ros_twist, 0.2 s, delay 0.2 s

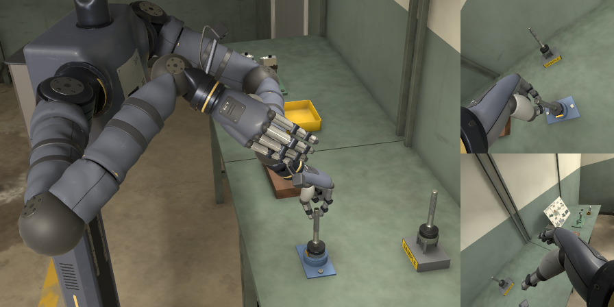R 510 -252 506, 63 50 -60, 64 -76 3, 96, tips 15 -12 123, 21 106 124, 4 106 125, -13 107 122, -28 104 102. L 538 -16 150, 0 0 -100, -85 -53 0, 1, tips 16 -35 124, 16 -58 125, 6 -44 67, -10 -40 60, -21 -40 54. Base. Camera 634 -1154 1023, -21 82 -53, 97 22 -5

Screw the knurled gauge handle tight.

right_twist: {linear: {x: 0.000, y: 0.000, z: 0.000}, angular: {x: 0.00, y: 0.00, z: 0.00}}
right_gripper: {position: 0.096}
right_thumb: {thumb_x: 0.000, thumb_y: 0.000, thumb_z: 0.000}
right_index: {index_x: 0.000, index_y: 0.000, index_z: 0.000}
right_middle: {middle_x: 0.000, middle_y: 0.000, middle_z: 0.000}
right_ring: {ring_x: 0.000, ring_y: 0.000, ring_z: 0.000}
right_little: {little_x: 0.000, little_y: 0.000, little_z: 0.000}
left_twist: {linear: {x: 0.000, y: 0.000, z: 0.000}, angular: {x: -0.02, y: 0.03, z: -2.01}}
left_gripper: {position: 0.000}
left_thumb: {thumb_x: 0.000, thumb_y: 0.000, thumb_z: 0.000}
left_index: {index_x: 0.000, index_y: 0.000, index_z: 0.000}
left_middle: {middle_x: 0.000, middle_y: 0.000, middle_z: -0.007}
left_ring: {ring_x: 0.000, ring_y: 0.000, ring_z: 0.000}
left_little: {little_x: 0.000, little_y: 0.000, little_z: 0.000}
cmd_vel: {linear: {x: 0.000, y: 0.000}, angular: {z: 0.00}}
